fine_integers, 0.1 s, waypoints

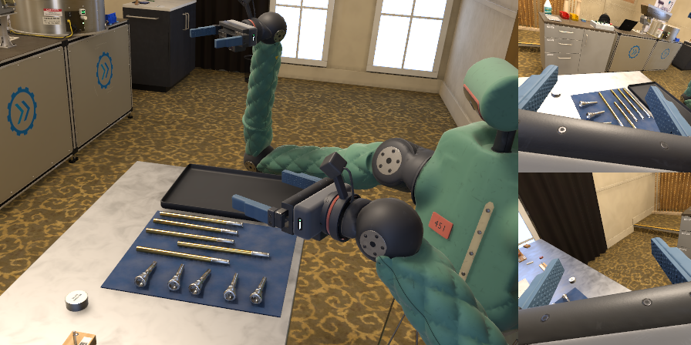R 484 -606 442, 100 3 -7, 4 -100 4, 110. L 710 -21 325, 25 -97 -8, -97 -25 3, 110. Camera 1145 538 679, -55 -73 -42, -82 57 6
48368,-60563,44248,22949,819,21392,11000,71019,-2100,32514,14695,-11044,13286,11000

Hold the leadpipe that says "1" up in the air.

48368,-60563,44248,22949,819,21392,11000,71019,-2100,32514,14695,-11044,13286,11000
